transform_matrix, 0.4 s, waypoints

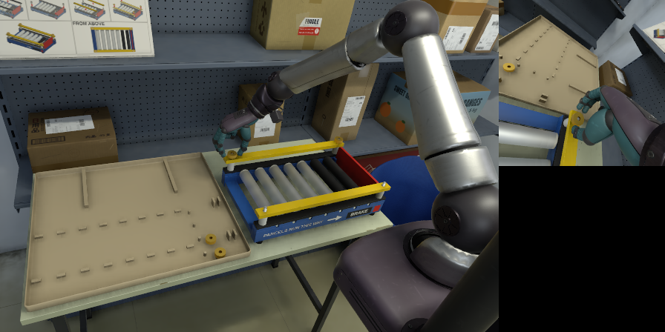R 612 186 131, 1 0 -100, 25 97 0, 34, tips 15 23 124, 24 71 125, 7 71 126, -10 40 66, -22 39 60. Base. Camera -156 539 710, 71 -38 -59, -39 -91 13
matrix: -0.967 0.253 0.010 0.612 0.253 0.967 -0.001 0.186 -0.010 0.002 -1.000 0.131; gripper: 0.034; thumb: 0.015 0.023 0.124; index: 0.024 0.071 0.125; middle: 0.007 0.071 0.126; ring: -0.010 0.040 0.066; little: -0.022 0.039 0.060
base: 0.000 0.000 0.000

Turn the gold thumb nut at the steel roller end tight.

matrix: -0.797 -0.603 -0.002 0.611 -0.603 0.797 0.001 0.183 0.001 0.002 -1.000 0.129; gripper: 0.025; thumb: 0.015 0.027 0.124; index: 0.024 0.067 0.125; middle: 0.007 0.065 0.126
